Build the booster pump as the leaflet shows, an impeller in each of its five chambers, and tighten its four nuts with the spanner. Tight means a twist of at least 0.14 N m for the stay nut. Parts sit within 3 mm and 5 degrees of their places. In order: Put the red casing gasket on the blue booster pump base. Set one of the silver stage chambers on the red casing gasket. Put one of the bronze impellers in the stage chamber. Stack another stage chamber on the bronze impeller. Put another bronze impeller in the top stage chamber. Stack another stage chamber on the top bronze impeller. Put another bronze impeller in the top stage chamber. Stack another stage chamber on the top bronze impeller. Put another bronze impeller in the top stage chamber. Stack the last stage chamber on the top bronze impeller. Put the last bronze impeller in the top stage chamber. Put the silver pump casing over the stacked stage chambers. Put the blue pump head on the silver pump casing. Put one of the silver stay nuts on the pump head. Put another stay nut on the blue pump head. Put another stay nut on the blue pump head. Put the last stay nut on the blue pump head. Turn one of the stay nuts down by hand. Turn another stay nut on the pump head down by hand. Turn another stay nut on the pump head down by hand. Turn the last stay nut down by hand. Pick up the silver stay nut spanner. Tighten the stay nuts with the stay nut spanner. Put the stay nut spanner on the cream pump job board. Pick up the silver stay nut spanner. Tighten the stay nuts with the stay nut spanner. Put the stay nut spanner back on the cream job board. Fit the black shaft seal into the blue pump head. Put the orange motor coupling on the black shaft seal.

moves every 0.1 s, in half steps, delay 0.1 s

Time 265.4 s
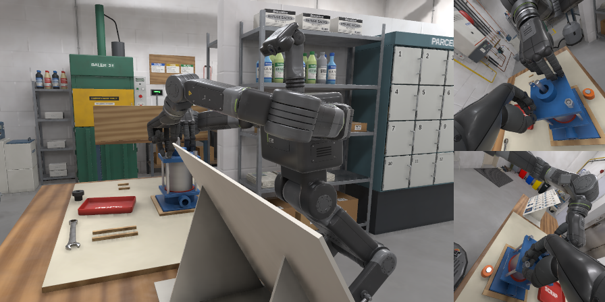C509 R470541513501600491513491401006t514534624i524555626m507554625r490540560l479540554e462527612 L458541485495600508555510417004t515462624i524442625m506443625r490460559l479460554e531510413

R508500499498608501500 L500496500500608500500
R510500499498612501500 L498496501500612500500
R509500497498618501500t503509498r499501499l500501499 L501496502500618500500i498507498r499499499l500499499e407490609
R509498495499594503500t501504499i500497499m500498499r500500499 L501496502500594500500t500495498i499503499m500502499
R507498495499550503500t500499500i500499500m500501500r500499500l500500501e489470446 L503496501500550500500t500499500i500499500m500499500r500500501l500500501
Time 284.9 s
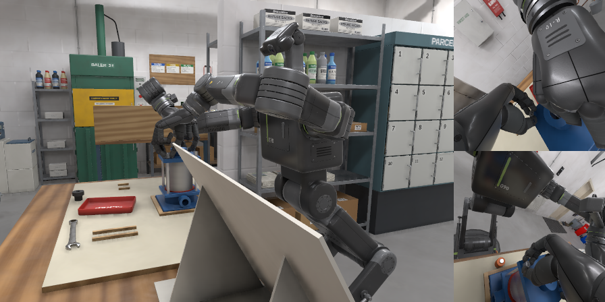C509 R470541513510599495589489457006t515536624i524557625m506558625r490540565l479539559e458529589 L458541485490599500599510500007t515465624i524444625m506443625r490460565l479461559e529499417

R505498502500594500500t502509497i499495498m500495498r500500497l501501497e513498591 L501496497501592502500i499504499r500500497l501500497
R503498503498590501500 L499496498503586501500t500491497i499505498
R503498503498588501500i499496499r500500497l500500498 L499496498501586502500t501490496i499506498m500505498r500500497l500500497
R505498502498588501500l500500498 L499498498501590502500r499500497
R505498502498592501500i499495498r500501497l500500498 L499498498501592502500t500489496i499507498m500506498l500500498
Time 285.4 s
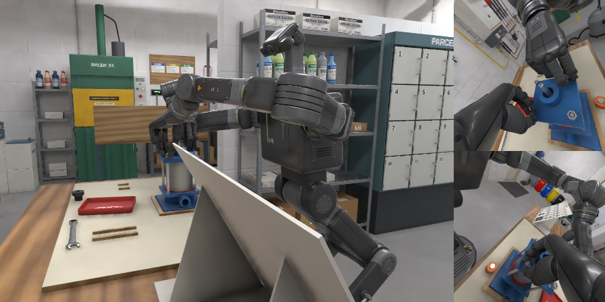C509 R470541514504600491536490407005t515537623i524556625m506558625r490540560l479540555e461528609 L458541485493600507573510433005t516463624i524443625m506443625r491460561l479461555e535503412

R504498501500594500500 L500496500500596500500t500489497m500505498r500499497l500499498e441536538
R506498500500598500500r500501498l500501498e495480491 L500496500500600500500
R506498500500604500500 L498498501500606500500
R506498498500612500500 L498498501500612500500
R503498497500616500500t501507498r500501499 L498498501500616500500t500491497i498506498m500504498r499499499l500499499e408494611
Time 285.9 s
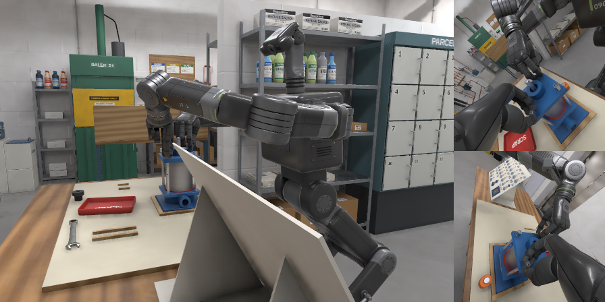C509 R471541514496600491458490410005t515538623i524556625m506558625r490541557l478540552e462523611 L457541485500599510502510401004t515463624i524443626m506444625r491459557l479460552e521512422

R504498499499586503500t501503499i499498499m500498499 L501498502500584500500t500496499i499502499m500502499
Rt500499500i500501500m500501500r500500501e493474456 L503496501498540501500t500501500i500499500m500499500r500501500l500500501
R503498501m500502500r500499501 L504496499498508501500t500501500r501501501l500501501
R503498501502494499500t500499500i500502500m500503500 L504498499498496501500t500502500i500498500m500498500
R501498502502460499500t500499500i500502500 L504498499498460501500t500502500i500498500m500498500
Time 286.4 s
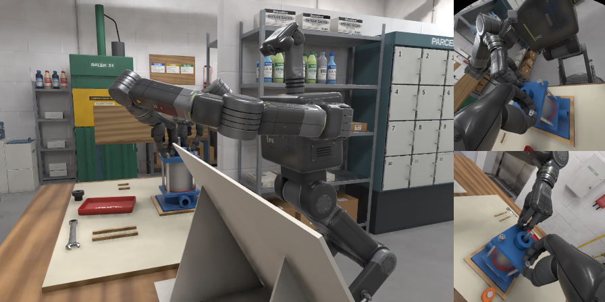C509 R471541513491599494416489447008t515536624i525558625m506559625r491541557l478541551e458515596 L457541485506599510448511415007t515464624i524442626m506443625r490460557l478460552e508511437

R501498502502416499500m500502500 L504498499498416501500t500503500i500496500m500496500e562506417
R499498504500392500500t500499500i500501500 L506498498498390501500
R499498504497388499500 L508498499500388500500e589488409
R499498503497394499500 L507496502501392502500r500501502l501500502
R498498501497400499500t499498500 L505496502503400501500r499500504l501502503e574458446
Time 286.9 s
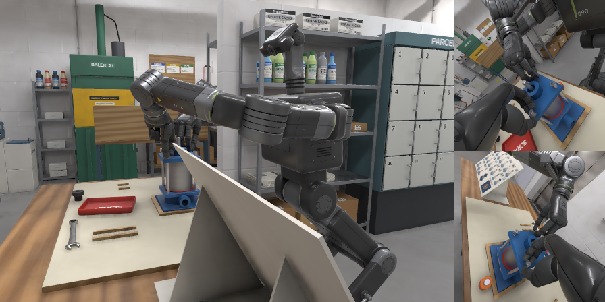C509 R471541514496600492463491407011t516535623i525560625m506562625r491541557l478541551e462522612 L457541485500600509507509401015t515468624i524437626m506439625r491459558l478460552e522511421

R497496499497404499500t499500500 L505498502503402501500r499501504l500501505
R497496499497408499500 L505498502503408501500t500501500i499501500r499499505
R498496501497414499500t500501500m500499500 L504496505501414504500l500500502
R500498500498416501500 L504496505501416502500r500499503l501500502
R500498500498414501500t500502501i499496501m500497501r499499509l500498508 L504498505501416502500t500495500i500505500m500505500r500500502l501499502e495464515
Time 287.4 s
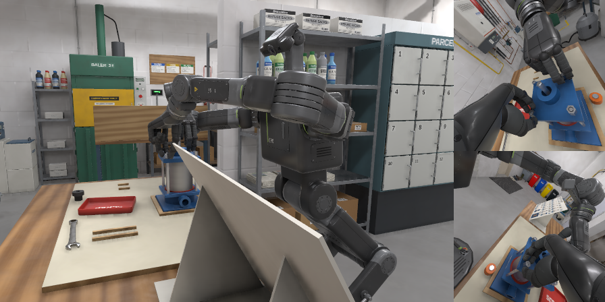C509 R470541514505599491540490409011t515534624i525560625m506561625r491541557l478541551e461528609 L458541485493600506576510436015t515468624i524438626m506438625r490460564l478462558e536499412

R499500498500408500500t500502501m500496501 L504500505500408500500i500506500l500499502e465504521
R497498499500404500500t500501501i499495500m500495500e493498439 L501498504500404500500t500495500i500507500m500505500e441526532
R499498498500428500500t500498500i500493499m500501499r500501502e494496424 L499498503501426502500t500499500i500507500m500500499
R500498500501466502500t500505498i500496498m500498498 L501498502501464502500t501497499i500502499m500502499e471510521
R503500501501518502500t500509497i499495498m500495498r500500497l501501498 L503498501500516500500t502492497i499503498m500503498r500500499l500500499
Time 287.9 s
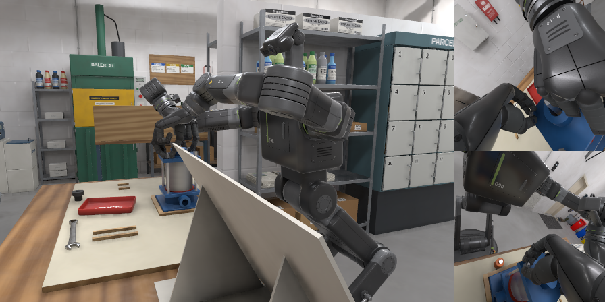C509 R470541514510599495590489458008t516535625i524556626m506559626r490540566l478539559e458528590 L458541485490599500599510501007t514466625i524444627m506442626r490460566l478461560e529498418

R503500503501562502500r500500497 L504500499499562498500t502488496i499503497m500505498r500500497l501500497e536510470
R503498503500588500500r500500497l501501497 L501498497500588500500t501490497i499503498e547498466
R505498502500594500500t502507498r500500497l501501498 L501496497501594502500t500492498i499504499m500504499r500500497l501499497
R503498503500590500500t502508498m500495498r500500497l501500498 L499496498501590502500t500492498i499505499r500500497l501500498
R505498502500588500500t502509497i498495498r500500497l500500498 L499498498501588502500t500490497i498506498m500505498l500500498
